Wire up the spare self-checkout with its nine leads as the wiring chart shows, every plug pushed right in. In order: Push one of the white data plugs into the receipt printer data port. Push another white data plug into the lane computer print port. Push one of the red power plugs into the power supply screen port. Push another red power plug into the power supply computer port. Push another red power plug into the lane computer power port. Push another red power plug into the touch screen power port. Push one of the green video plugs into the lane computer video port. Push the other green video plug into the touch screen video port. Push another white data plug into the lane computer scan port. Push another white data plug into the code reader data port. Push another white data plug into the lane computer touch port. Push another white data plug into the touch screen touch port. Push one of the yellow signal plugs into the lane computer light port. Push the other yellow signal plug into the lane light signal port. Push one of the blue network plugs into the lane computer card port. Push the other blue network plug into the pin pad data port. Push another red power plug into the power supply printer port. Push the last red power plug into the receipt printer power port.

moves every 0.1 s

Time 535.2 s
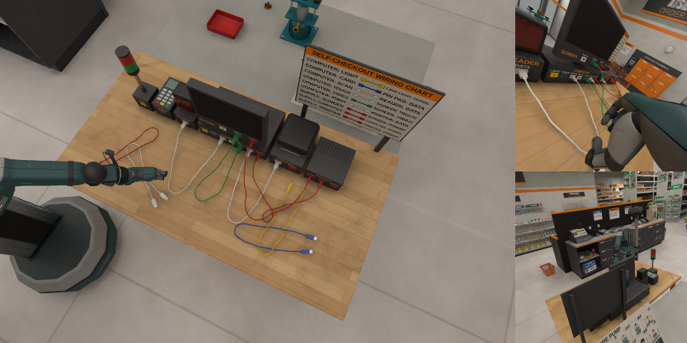C569 R407786353519597517598481501015t517525606i517567607m507544574e290705325

R496501475485491503500
R496500476487491503500
R497500482490493503500
R498500487494495502500
R500501493497498501500
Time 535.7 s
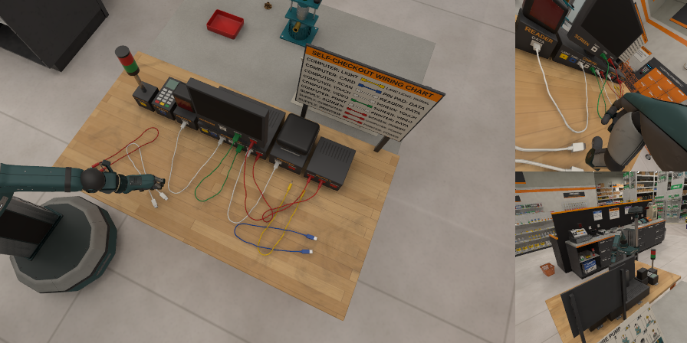C569 R405786342513599499598487518015t517526606i517568607m507544574e290705322

R500500497
hold
hold
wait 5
R499504496498498500500
R497509492495496501500
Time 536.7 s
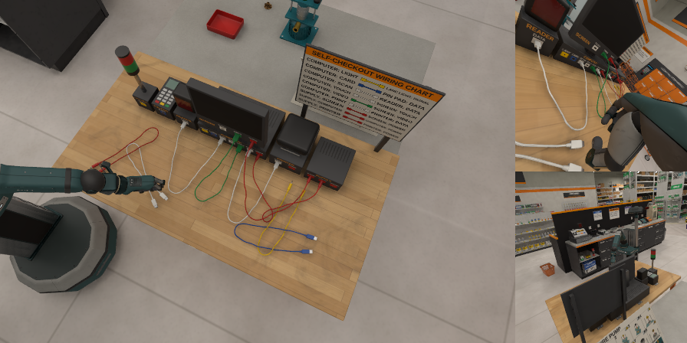C569 R405787341513599497597488519015t517526606i517568607m507544574e290705322

R495516486492494502500
R493521482490492503500
R492524480489491503500
R493523481489491503500
R494518485492492503500
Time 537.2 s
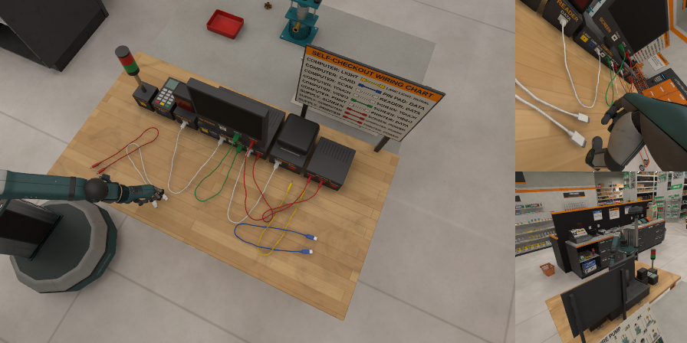C569 R402797332510598482594496534015t517526606i517568607m507544574e292707319

R496512489494495502500
R498505494
hold
R500500499500500500500
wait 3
R499503504502502501500
